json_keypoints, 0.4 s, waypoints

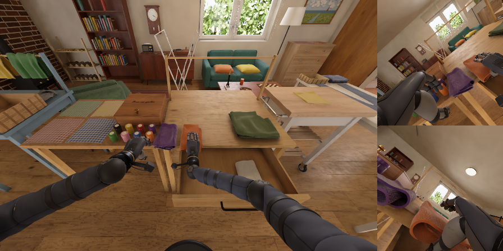R 678 -9 811, 82 0 -57, 57 0 82, 96, tips 15 -12 123, 21 106 124, 4 106 125, -12 107 122, -28 104 102. L 502 198 956, 42 -4 -91, -90 6 -43, 42, tips 15 -18 124, 21 -75 126, 4 -75 125, -13 -76 122, -28 -78 109. Base. Head 0 41. Camera 134 0 1436, 75 0 -66, 0 -100 0
{"right": {"points": [579.1, -8.8, 879.6, 644.4, -9.4, 763.4, 710.7, -9.3, 858.6], "thumb": [15.1, -12.3, 122.8], "index": [21.1, 105.7, 123.9], "middle": [4.0, 106.2, 124.8], "ring": [-12.4, 107.2, 121.5], "little": [-28.4, 104.5, 102.2]}, "left": {"points": [451.3, 202.4, 1064.2, 474.0, 200.0, 942.3, 530.3, 196.3, 968.8], "thumb": [15.5, -17.9, 124.4], "index": [20.6, -75.0, 125.5], "middle": [4.3, -75.5, 125.3], "ring": [-12.9, -76.2, 121.7], "little": [-27.5, -78.1, 109.0]}, "base": [0.0, 0.0, 0.000], "head": [0.000, 0.722]}

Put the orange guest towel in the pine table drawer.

{"right": {"points": [577.3, -8.2, 879.4, 642.6, -8.8, 763.2, 708.9, -8.7, 858.3], "thumb": [15.1, -8.3, 123.8], "index": [21.1, 102.7, 124.9], "middle": [4.0, 103.2, 124.8], "ring": [-12.4, 105.2, 121.6], "little": [-28.2, 104.1, 102.5]}, "left": {"points": [451.3, 202.3, 1064.2, 474.0, 199.9, 942.4, 530.2, 196.2, 968.8], "thumb": [15.3, -18.0, 124.4], "index": [21.3, -75.8, 124.8], "middle": [4.4, -75.5, 125.1], "ring": [-12.6, -75.7, 121.7]}}
